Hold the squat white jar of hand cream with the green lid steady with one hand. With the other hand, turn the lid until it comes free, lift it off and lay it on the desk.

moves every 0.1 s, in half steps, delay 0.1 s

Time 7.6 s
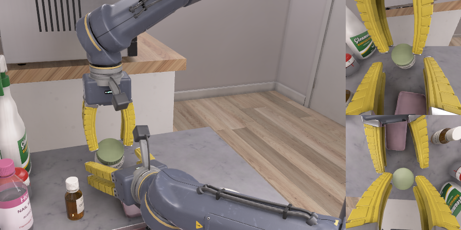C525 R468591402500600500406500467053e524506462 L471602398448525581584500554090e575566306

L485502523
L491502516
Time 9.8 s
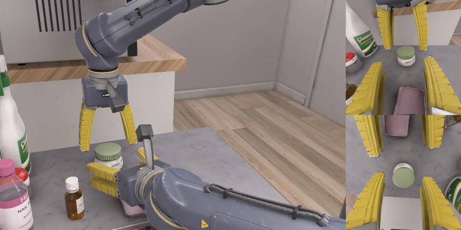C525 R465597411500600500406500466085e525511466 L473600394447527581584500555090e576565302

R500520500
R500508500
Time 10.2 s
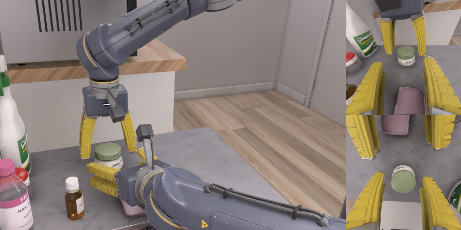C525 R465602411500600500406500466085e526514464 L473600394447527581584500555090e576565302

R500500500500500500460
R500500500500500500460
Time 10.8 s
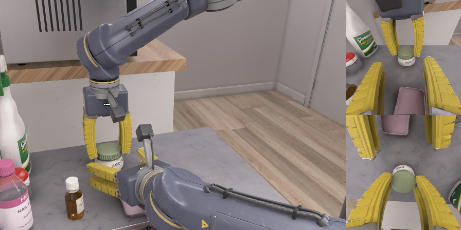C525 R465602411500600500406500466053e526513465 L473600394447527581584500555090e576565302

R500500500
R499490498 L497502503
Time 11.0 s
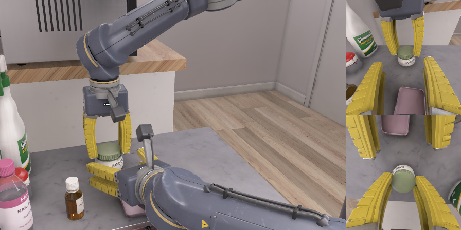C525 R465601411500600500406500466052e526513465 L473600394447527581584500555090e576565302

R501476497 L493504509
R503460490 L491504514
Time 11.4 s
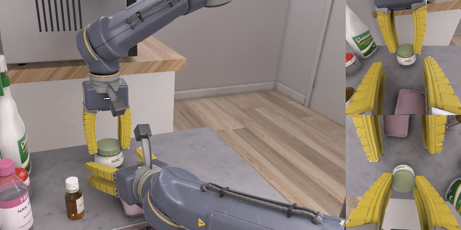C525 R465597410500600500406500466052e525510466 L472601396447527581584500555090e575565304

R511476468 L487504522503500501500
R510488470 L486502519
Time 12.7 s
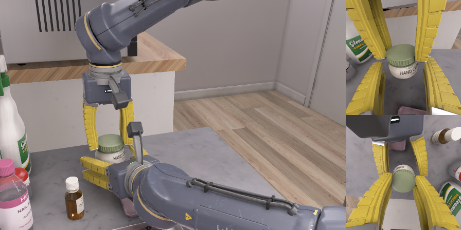C525 R468591402500600500406500466051e524507462 L467602402447524581584500555089e572568313

L502500499500500500460
L502500499500500500469
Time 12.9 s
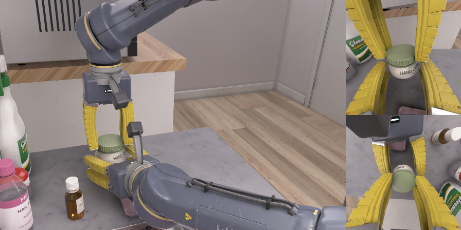C525 R468591402500600500406500466051e524507462 L467602402447524581584500555068e572568313

hold
hold
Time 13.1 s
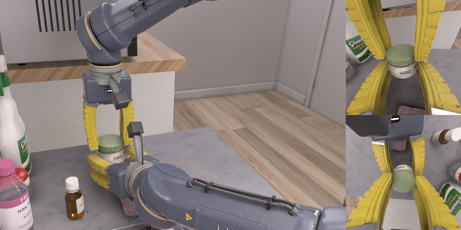C525 R468591402500600500406500465051e524507463 L468602402447524582584500554062e572568312

R500500500502500499500
R500500500502482499500e500496496
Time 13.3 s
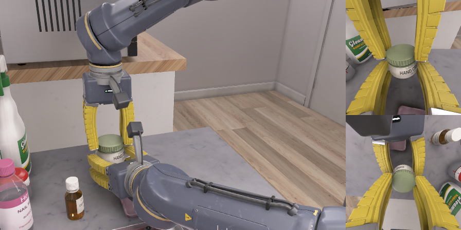C525 R468591402500600500406500465051e524507463 L468602402448524582584500554062e572568312

R500500500501458497500e499498498
R501498502499434498500 L500500500
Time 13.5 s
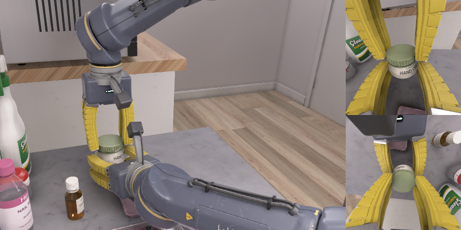C525 R468591402500600500409500458051e524507462 L468602402446524581583500556062e572568312

R501498502500416500500
R501498502502402499500
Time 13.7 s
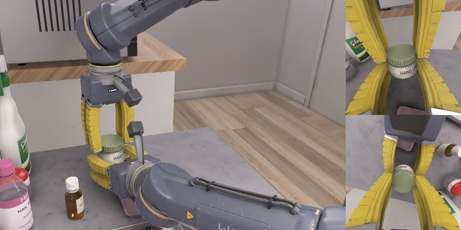C525 R468591402500600499424499435051e525507463 L468602402446525581583500556061e572568312

R500498500502394499500
R500498500502390499500
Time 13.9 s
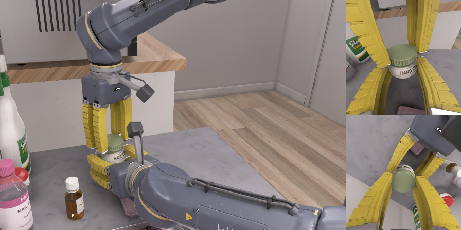C525 R468591402500600500453499412051e525509463 L468602402447524581584500555061e572568312

R501498502502390499500e501508497
R502500499502390499500e501506497
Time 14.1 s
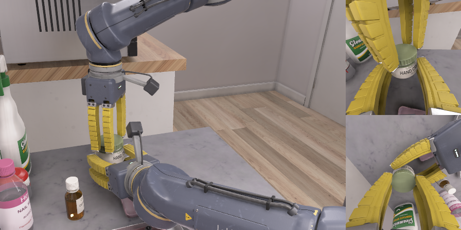C525 R468591402500600499493499400051e525510463 L468602402447524581584499555061e572568313

R500498500502390499500e503508497
R500498500502390499500e503510497
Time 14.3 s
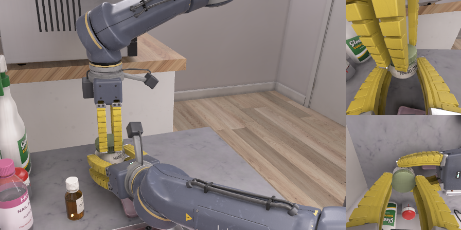C525 R468591402500600500534500406051e525511464 L468602402447524581584499555061e572568313

R500498500502390499500e503508497
R500498500502390499500e503508497
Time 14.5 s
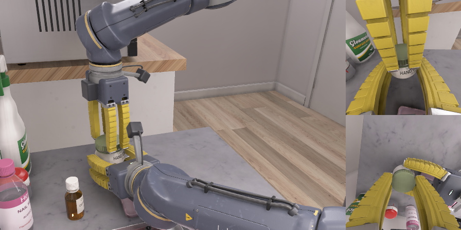C525 R468590402500600500569500427051e526512464 L468602402447524581584499555061e572568313

R500498500502390499500e503508497
R502498499502390499500e503508497
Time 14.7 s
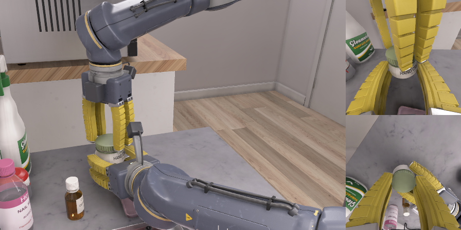C525 R468590402500600500592500461051e526513464 L468602402447524581584499555061e572568313

R502498499502388499500e503508497
R500498500501390497500e503508497
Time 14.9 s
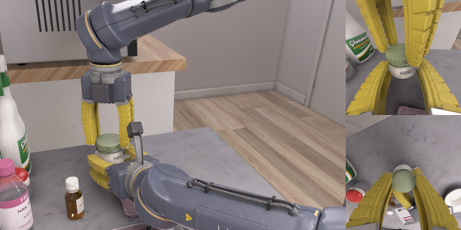C525 R468590402500600500600500502051e526514464 L468602402447524581584500555061e572568313

R500498500501390497500e503506497
R502498499502390499500e501506497
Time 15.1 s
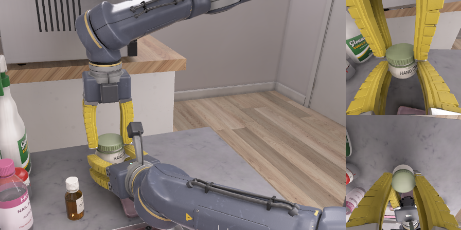C525 R468590402500600500591500542051e527515463 L468602402447524581584499555061e572568313

R502498499502390499500e501506497
R502498499501390497500e503506497
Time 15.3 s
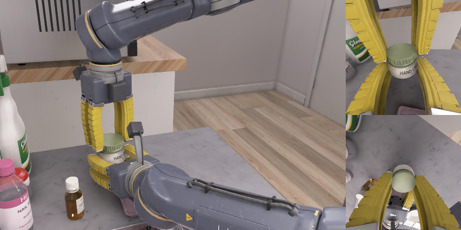C525 R468590402499600500566500575051e527516463 L468602402447524581584500555061e572568313

R500498500501390497500e503506497
R500498500501390497500e502506499 L498500501500500500500
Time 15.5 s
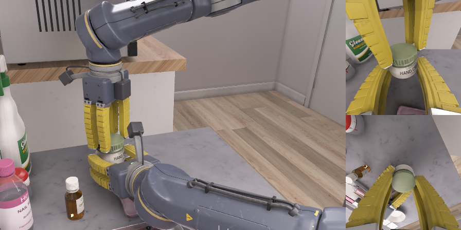C525 R468590402500600500531500595051e527517463 L468602402447524581584500555061e572568313

R500498500502390499500e502506499
R502498499500390500500e501506502
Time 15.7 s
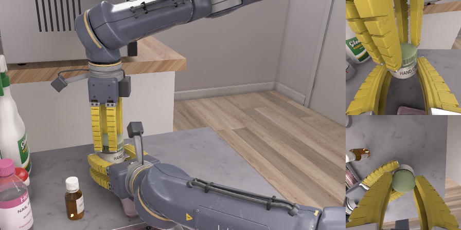C525 R467590402500600500490500599051e528518463 L468602402447524581584500555061e572568313

R502498499499394498500e501506502
R500498500499410498500e501504502
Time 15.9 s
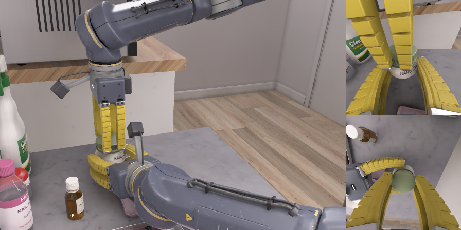C525 R468590402500600500451499587051e528518463 L468602402447524581584500555061e572568313

R500500500500434500500
R500494500502464499500
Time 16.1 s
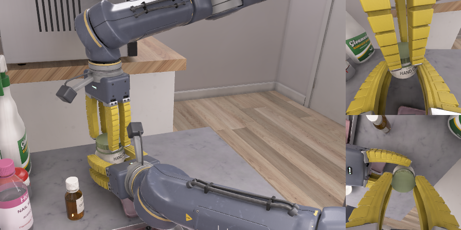C525 R468590402500600500427500568051e528519463 L468602402447524581584500555062e572568313

R500488500502488499500
R500490500500498500500
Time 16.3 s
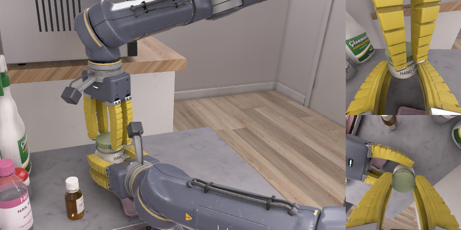C525 R468589402500600501420500560051e528519462 L468602402447524581584500555061e572568313

hold
hold
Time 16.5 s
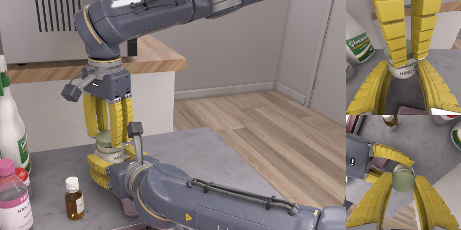C525 R468588402500600501420500560051e528518463 L468602402447524581584500555061e572568313

hold
R507486506
